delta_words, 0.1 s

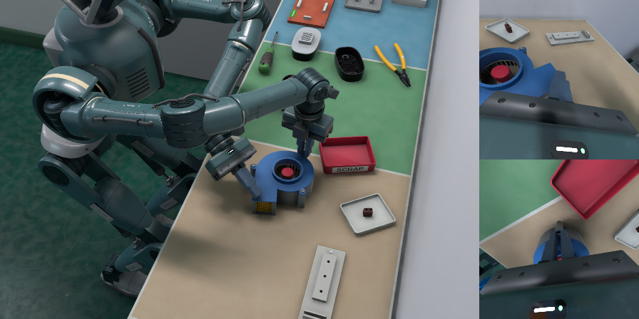R 139 993 890, 0 100 0, 85 0 -52, 8. L 17 992 760, 59 46 -66, -75 0 -66, 0. Base. Camera 1062, -2 76 65, 100 2 0

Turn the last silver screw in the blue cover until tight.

R right 0 cw 10 close 3 L down 4 tipaway 0 B500500500
